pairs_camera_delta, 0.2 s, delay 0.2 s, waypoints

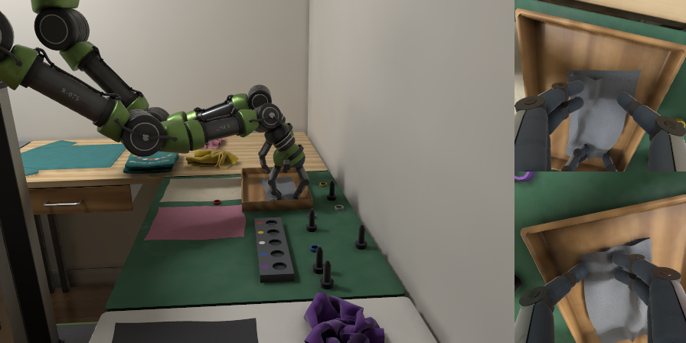R 88 66 1279, -2 95 33, -100 -4 4, 32, tips 0 -25 145, 12 24 146, -12 24 146. L 62 -11 1418, -7 94 33, 99 1 16, 41, tips 0 30 146, 12 -28 147, -12 -28 146. Base. Camera 509, -2 -94 -33

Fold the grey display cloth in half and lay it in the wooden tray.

R: position x=-1 y=+1 z=+1 rotation rx=+0.0 ry=-0.1 rz=+0.2 grip=-13 thumb thumb_x=+0 thumb_y=+7 thumb_z=+0 index index_x=+0 index_y=-7 index_z=+0 middle middle_x=+0 middle_y=-6 middle_z=+0 | L: position x=+1 y=-1 z=+0 grip=+1 thumb thumb_x=+0 thumb_y=+0 thumb_z=+0 index index_x=+0 index_y=+0 index_z=+0 middle middle_x=+0 middle_y=+0 middle_z=+0 | base forward=+0 left=+0 turn_left=+0.0
